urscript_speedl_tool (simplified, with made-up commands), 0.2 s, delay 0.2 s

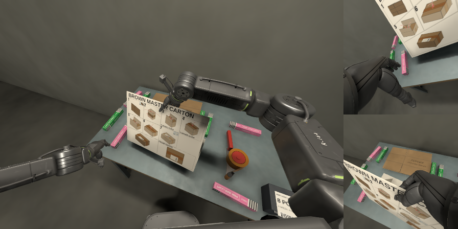R -46 423 403, -66 73 -19, 31 50 81, 0, tips 13 31 104, 18 41 105, 3 41 103, -11 40 102, -23 39 91. L -305 557 246, 0 100 0, 6 0 -100, 81, tips 13 10 103, 18 -89 104, 3 -90 105, -11 -90 102, -24 -88 86. Base. Head -4 48. Camera 750, 0 75 66, 100 0 0

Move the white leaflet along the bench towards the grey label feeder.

right: speedl(in_tool([0.004, 0.001, -0.003, 0.00, 0.00, 0.00]), a=5)
right: rq_move(255)
right: set_thumb([0.000, 0.000, 0.000])
right: set_index([0.000, 0.000, 0.000])
right: set_middle([0.000, 0.000, 0.000])
right: set_ring([0.000, 0.000, 0.000])
right: set_little([0.002, -0.003, -0.005])
left: speedl(in_tool([0.000, 0.000, 0.000, 0.00, 0.00, 0.00]), a=5)
left: rq_move(0)
left: set_thumb([0.000, 0.000, 0.000])
left: set_index([0.000, 0.000, 0.000])
left: set_middle([0.000, 0.000, 0.000])
left: set_ring([0.000, 0.000, 0.000])
left: set_little([0.000, 0.000, 0.000])
set_base([0.000, 0.000, 0.00])
set_head([0.00, 0.00])
